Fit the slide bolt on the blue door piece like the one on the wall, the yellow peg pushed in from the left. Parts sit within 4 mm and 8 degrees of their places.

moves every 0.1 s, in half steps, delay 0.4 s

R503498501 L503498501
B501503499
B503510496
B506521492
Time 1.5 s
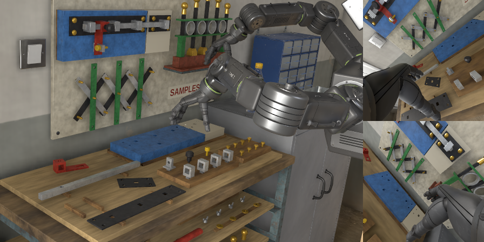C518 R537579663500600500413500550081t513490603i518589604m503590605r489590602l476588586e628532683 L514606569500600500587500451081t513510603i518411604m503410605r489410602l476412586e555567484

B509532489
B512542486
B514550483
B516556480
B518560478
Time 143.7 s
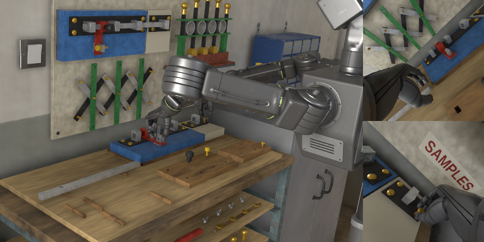C518 R533644715496600504424495565009t513526605i520547606m505548606r492536547l482535543e623577680 L490630603500600501576500435026t513480604i520441605m506441605r492467555l482467550e505562515

hold
R502500499t500505499i500498499m500497499
Rt501500500i500499500m500499500
Rt500499500i500501500m500501500
R501496497t500499500i500502500m500502500
R502478496t500499500i500503500m500503500
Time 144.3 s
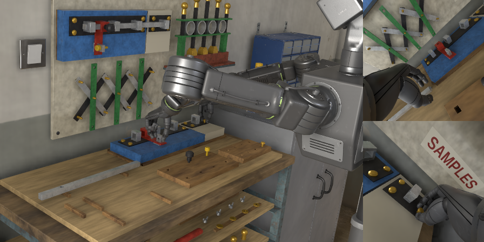C518 R534646715496600504424495565009t512527605i520547606m505548606r492536547l482535543e622578680 L490630603500600501576500435026t513480604i520441605m506441605r492467555l482467550e505562515

R506456494t500498500i500503500m500503500
R524436482t500493499i500510499m500509499r500500501l500499502e533460509
R545428465t500488499i500514499m500513499r500497503l500499503e556450514
R574444444t500491500i500512500r500498505l501498504e582452518
R593466425t500496500r500499503l500500503
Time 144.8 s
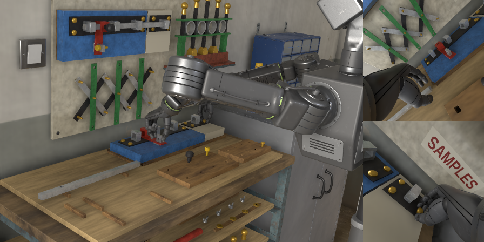C518 R533646715496600504424495565013t513524605i520549606m505551606r492536547l482535543e622578680 L490630603500600501576500435026t513480604i520441605m506441605r492467555l482467550e505562515

R608484415r500500502l500500501
R614494409r500500502l500500501
R615498408496500498500l500500501
R614498406r500500502e603504498
R614498406r500500502l500500501e604504493
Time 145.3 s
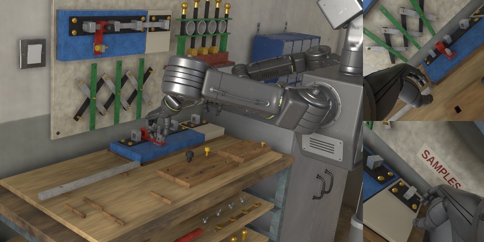C518 R542635708496600504424494565038t512513605i520564605m505564605r492534552l482534547e634570682 L490630603500600501576500435026t513480604i520441605m506441605r492467555l482467550e505562515

R616498405l501499502e599508487
R616500405
R614504409
R603524418
R586544429
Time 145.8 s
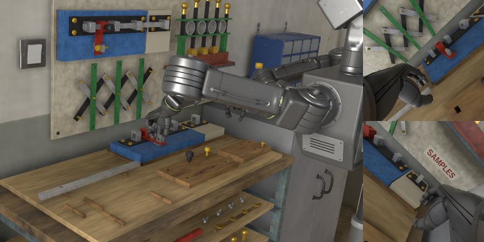C518 R563635691496600504424495565038t513514604i520565605m505565605r492534554l481534549e655570683 L490630603500600501576500435026t513480604i520441605m506441605r492467555l482467550e505562515

R558558453498500497500
R532558472
R514542488
R505524493
hold
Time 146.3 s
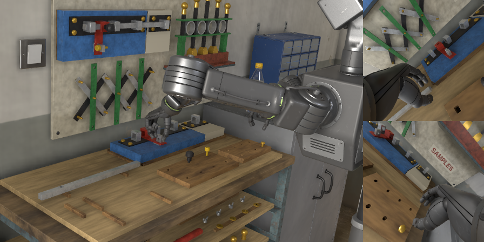C518 R584637675496600503424495565038t513514604i520565605m505565605r492534555l482533550e674575679 L490629603500600501576500435026t513480604i520441605m506441605r492467555l482467550e505562515

hold
hold
R502500499
hold
hold
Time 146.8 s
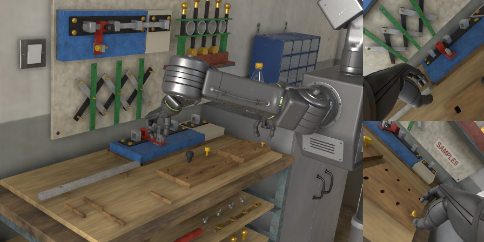C518 R587645671498600502424497565038t513514604i520565605m505565605r492534555l482533550e675578679 L490630603500600501576500435026t513480604i520441605m506441605r492467555l482467550e505562515

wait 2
R502510499t500505500i500495500m500495500
R502520499500498500500
R502530499t500505500i500495500m500495500
R502530499t500504500i500495500m500495500
R501522497t500504500i500495500m500495500
Rt500504500i500494500m500495500
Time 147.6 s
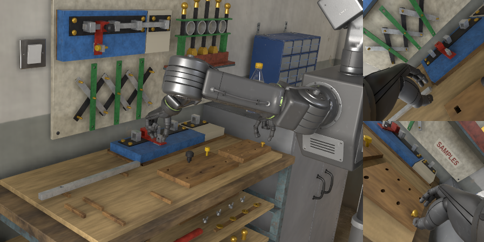C518 R588646671498600502424497565033t513516605i520562605m505562605r492534555l482533550e675578679 L490629603500600501576500435026t513480604i520441605m506441605r492467555l482467550e505562515

Rt500504500i500494500m500495500
Rt500504500i500494500m500495500
Rt500504500i500494500m500495500
Rt500505500i500494500m500495500
Rt500501500i500497500m500495500
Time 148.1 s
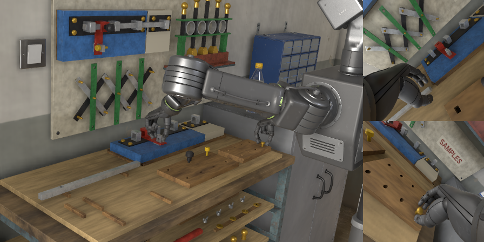C518 R588650671498600502423497564019t513522605i520554606m505554605r492534555l482533550e673579679 L490630603500600501576500435026t513480604i520441605m506441605r492467555l482467550e505562515

Rt500502499i499497499m500499499
R502496499t500508498i499496498m500498498r500500499l500500499
R502482499t501513496i499495498m500497498r500500497l500500498
R500462500
R498440501t502510497m500496498l501500498
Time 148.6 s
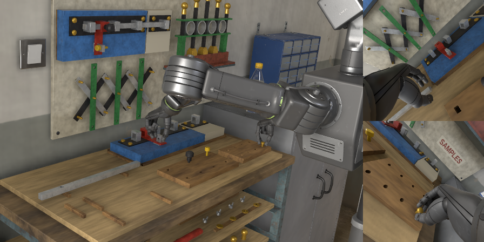C518 R588650671498600502423497564011t513525605i521548606m505548606r492534555l482533550e673579679 L490629603500600501576500435026t513480604i520441605m506441605r492467555l482467550e505562515

R491424505i498494498m500495498r500500498l501500498
R470426524r500500498
R441436546
R414458568r500500498l500500498
R398476580
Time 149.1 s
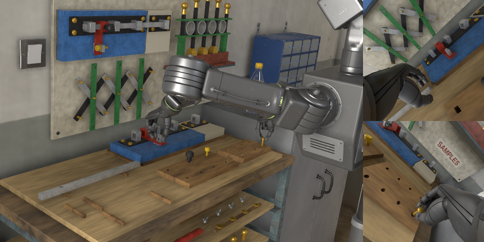C518 R587645672498600502423497564009t512527604i521547606m505549605r492534553l483533548e675578679 L490629603500600501576500435026t513480604i520441605m506441605r492467555l482467550e505562515

R390490586e399480521
R389496587r500501498l500501498e394480517
R389496587e391486512
R387498588e390488506
R388498590e387498500
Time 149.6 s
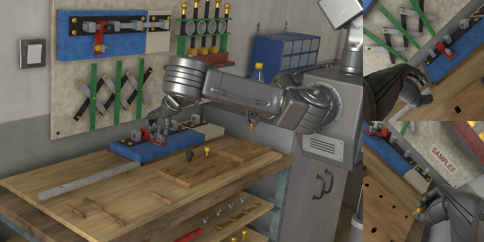C518 R574636682498600502423497564009t513527604i520547606m505549605r492533550l482533545e668574681 L490630603500600501576500435026t513480604i520441605m506441605r492467555l482467550e505562515

R388498590r499501499l500501499e381504495
R388498590e379506487
R388500590
R390500586502500503500
R399504581
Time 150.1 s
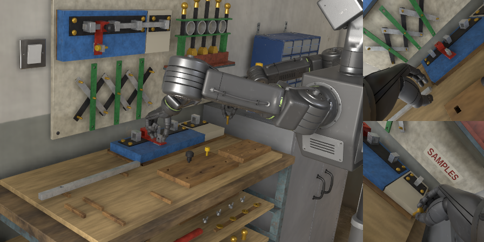C518 R553635700498600501423498564009t513527604i520547606m505549605r492534548l482534543e647571684 L490630603500600501576500435026t513480604i520441605m506441605r492467555l482467550e505562515

R422514561
R448524542
R474524522
hold
hold
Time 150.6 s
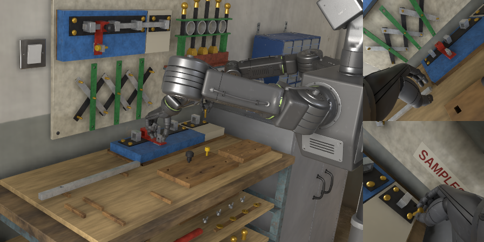C518 R532635716498600501423498564009t513527604i520547606m505549605r491535547l482535543e624574680 L490630603500600501576500435026t513480604i520441605m506441605r492467555l482467550e505562515

hold
hold
R502500499
hold
hold
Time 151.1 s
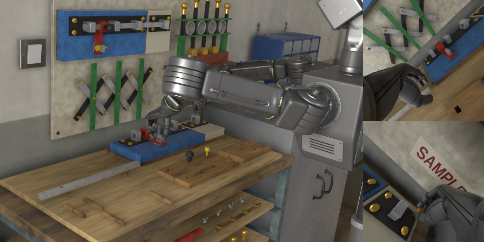C518 R527639721497600502423497564009t513527604i520547606m505549605r491535547l482535543e614579676 L490629603500600501576500435026t513480604i520441605m506441605r492467555l482467550e505562515

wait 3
R502500496497500499500
R504500495492500498500
R504502495489500497500
R504502495486500496500
R504502495487500498500
R504504495489500497500
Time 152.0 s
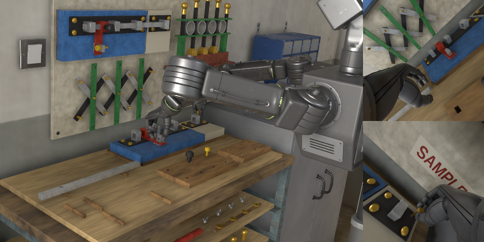C518 R527639721497600502423497564009t513527604i520547606m505549605r491535547l482535543e614580676 L490630603500600501576500435026t513480604i520441605m506441605r492467555l482467550e505562515

R504506495
R502512496
R502518499
R501522502
R503530505
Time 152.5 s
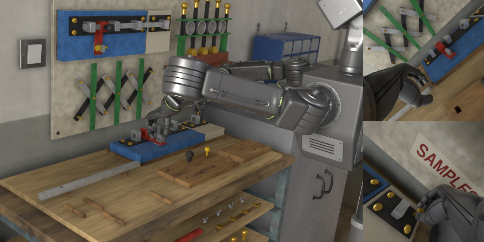C518 R527640720499600493423504564009t513527604i520547606m505549605r491535547l482535543e612581675 L490630603500600501576500435026t513480604i520441605m506441605r492467555l482467550e505562515

R501530506t500507498r500501500
R502520503500500500500
Rt499504499i500499500m500497499
R502506499
Rm500496498
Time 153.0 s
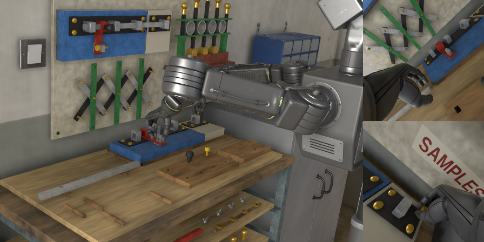C518 R527644721500600492423505564000t514532603i519543604m505546604r491535547l482535543e610584674 L490630603500600501576500435026t513480604i520441605m506441605r492467555l482467550e505562515

hold
hold
R502500496
R503492498t501504499
R503486498t501503500i500501500l500500501
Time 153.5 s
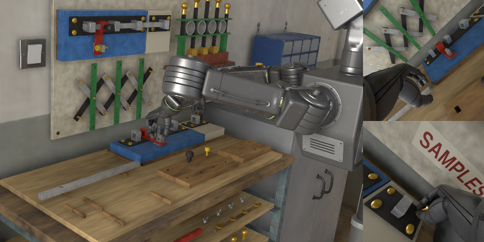C518 R527645721500600492423505564000t512532603i519542604m506547605r491536547l482535543e609586673 L490629603500600501576500435026t513480604i520441605m506441605r492467555l482467550e505562515

R503484498m499497499r500500501
Ri500499500
Rr500500501l501499501
Rt499504499m500497499
hold
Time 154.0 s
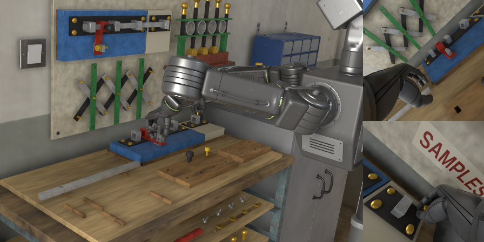C518 R527645721500600492423505564001t514531604i519543604m506546604r491536547l482535543e609586673 L490629603500600501576500435026t513480604i520441605m506441605r492467555l482467550e505562515

hold
Rm500496499
Ri500498500
R505496497
Rt500505498
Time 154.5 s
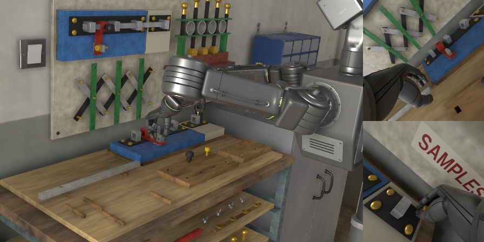C518 R527644721500600492423505564000t513531604i520543605m505546605r491536549l482534544e609585673 L490630603500600501576500435026t513480604i520441605m506441605r492467555l482467550e505562515

hold
hold
hold
hold
hold
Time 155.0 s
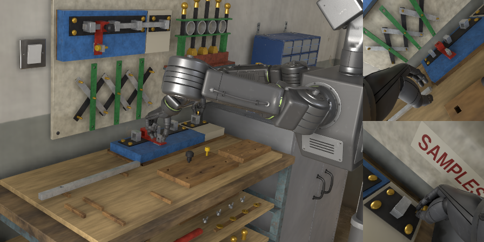C518 R527644721500600492423505564000t514531604i520542605m505545605r491536549l482534544e609585673 L490630603500600501576500435026t513480604i520441605m506441605r492467555l482467550e505562515

hold
R502498496502500499500
R503498494506500499500
R503498494510500497500
R503498494512500497500
R501498495512500497500e499488498
R501498495512500497500
R502498496512500497500
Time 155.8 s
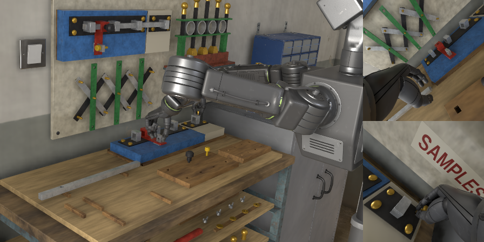C518 R527644721500600493423505564000t514531604i520542605m505545605r491536549l482534544e610584674 L490630603500600501576500435026t513480604i520441605m506441605r492467555l482467550e505562515

R503498494512500497500
R504498495512500497500
R503498494512500497500
R502498496512500497500
R501498495512500497500t499505498m500496498
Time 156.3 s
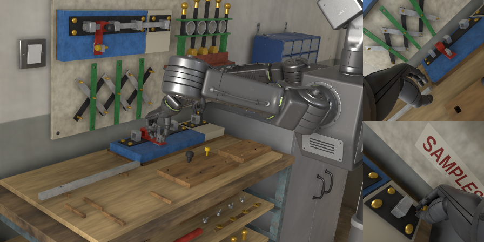C518 R527644721502600501423501564000t514531604i520542605m505545605r491536549l482534544e610582674 L490629603500600501576500435026t513480604i520441605m506441605r492467555l482467550e505562515

R501498495511500496500
R501498495510500497500
R502498496508500498500
hold
hold
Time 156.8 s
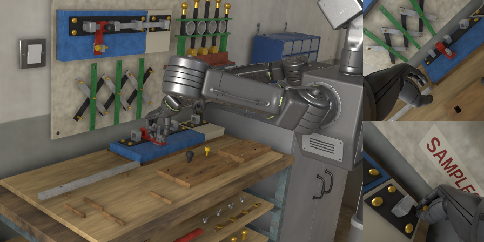C518 R527644720504599509423497564000t514531604i520542605m505545605r491536549l482534544e611580674 L490630603500600501576500435026t513480604i520441605m506441605r492467555l482467550e505562515

R503498498
hold
hold
hold
hold
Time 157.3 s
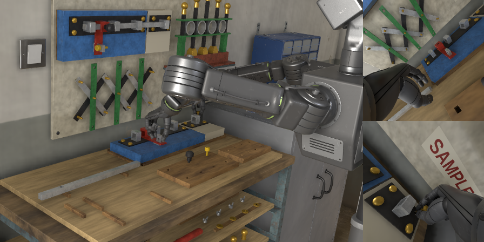C518 R527644720506599514423495564000t514531604i520541605m505545605r491536549l482534544e611579674 L490630603500600501576500435026t513480604i520441605m506441605r492467555l482467550e505562515

hold
R503500498
R502502499
R502506499
R502508499
R503510498
R503510498
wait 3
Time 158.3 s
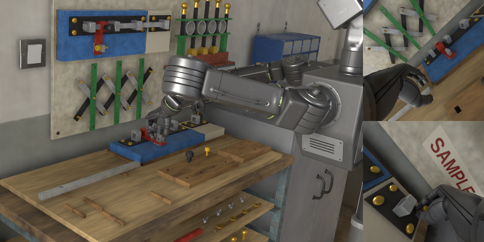C518 R527645720506599514423495564000t514531604i520541605m505545605r491536549l482534544e610580674 L490630603500600501576500435026t513480604i520441605m506441605r492467555l482467550e505562515

hold
hold
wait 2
Rt499503499m500498499
Rt500499500i500499500m500499500
Ri500501500m500501500
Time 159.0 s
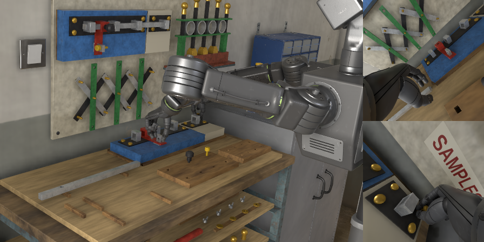C518 R527646720506599514423495564000t514531604i520541605m505545605r491536549l482534544e610581674 L490630603500600501576500435026t513480604i520441605m506441605r492467555l482467550e505562515

Rt500499500i500502500m500502500
Rt500498500i501505501m500503500
Rt500497500i500504500m500503500
Rt500491500i500513500m500509500r500499502l500500501
Rt499491501i500514500m500509500r500499504
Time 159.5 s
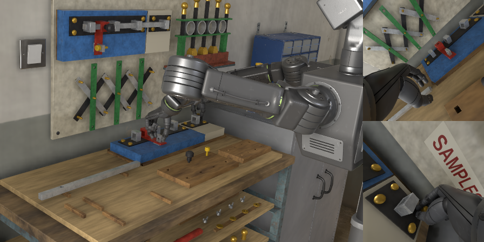C518 R527646720506599514423495564002t514530604i520541605m505546605r491536549l482534544e610581674 L490630603500600501576500435026t513480604i520441605m506441605r492467555l482467550e505562515

Ri500510500r500500503l500499504
Rt500498500r500500503
Rt500499500l500499503
Rr500500502
Rl500500502
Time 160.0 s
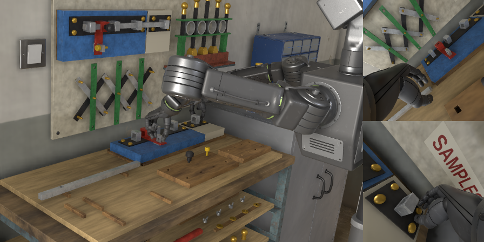C518 R527646720506599514423495564022t513521604i520556605m506556605r492535551l482534545e610581674 L490630603500600501576500435026t513480604i520441605m506441605r492467555l482467550e505562515

Rr500500501
R503500498498500501500r500499501
R503498498497500502500
R503498498495500503500
R503498501493500504500
R503498501492500502500
R503498501492500502500
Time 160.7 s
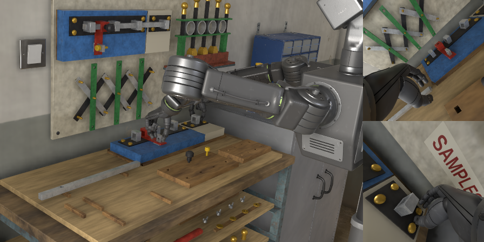C518 R527646720506599514423495564025t513520604i520558605m506558605r492534555l482533550e610581674 L490630603500600501576500435026t513480604i520441605m506441605r492467555l482467550e505562515

R504498500492500502500
R503498498493500504500t500501500
R504498500493500504500
R504498500493500504500
R502498499493500504500
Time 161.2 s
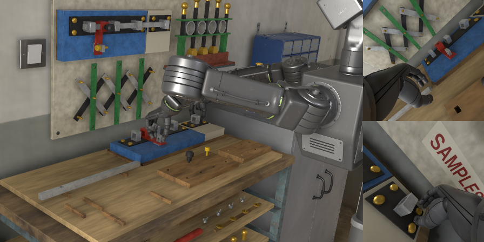C518 R527646720504599509423497564025t513520605i520558605m506558605r492534555l482533550e611582674 L490630603500600501576500435026t513480604i520441605m506441605r492467555l482467550e505562515

R502498499492500502500
hold
R503498498497500502500
hold
hold
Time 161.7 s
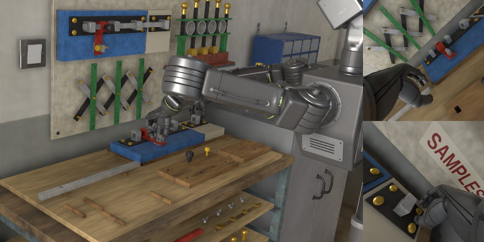C518 R527646720502600505423498564024t513521605i520558605m506558605r492534555l482533550e611583675 L490630603500600501576500435026t513480604i520441605m506441605r492467555l482467550e505562515

hold
hold
hold
hold
R503478498
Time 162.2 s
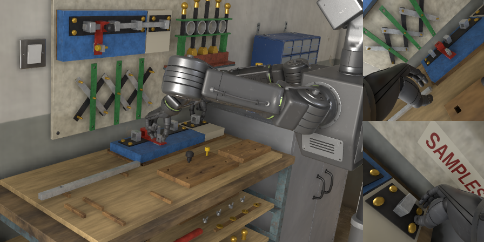C518 R527646720501600502423499564024t513521605i520558605m506558605r492534555l482533550e611583675 L490630603500600501576500435026t513480604i520441605m506441605r492467555l482467550e505562515

R506456494
R519430485e528450516 Le499502503
R538418469497500499500
R565424449
R585438430
R596454422496500500500
R596466422e603464522
R579486436496502500500e581476513
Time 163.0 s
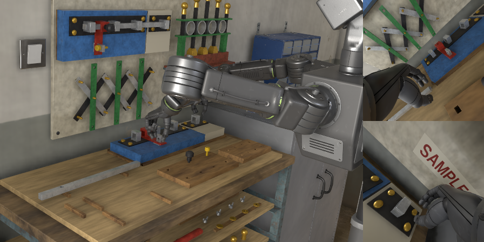C518 R528638719500600503423499564024t513521605i520558605m506558605r492534555l482533550e616577677 L490630603500600501576500435026t513480604i520441605m506441605r492467555l482467550e505562515

R557502451
R533510469
hold
hold
hold
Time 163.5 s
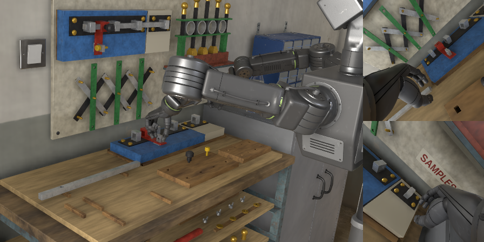C518 R544629706500600501424499564024t513521605i520558605m506558605r492534555l482533550e636567682 L490629603500600501576500435026t513480604i520441605m506441605r492467555l482467550e505562515

hold
hold
hold
hold
hold
R500500500
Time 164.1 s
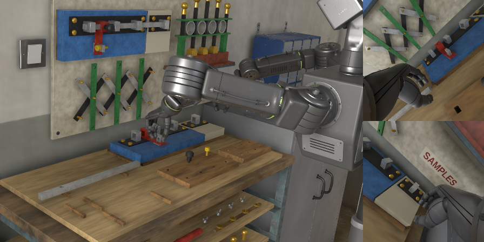C518 R548630702500600500424500565024t513521605i520558605m506558605r492534555l482533550e640567683 L490629603500600501576500435026t513480604i520441605m506441605r492467555l482467550e505562515

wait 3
R502498499
hold
hold
B501503500
B502513500
B504526500
B507540499
B509551499
B510559499
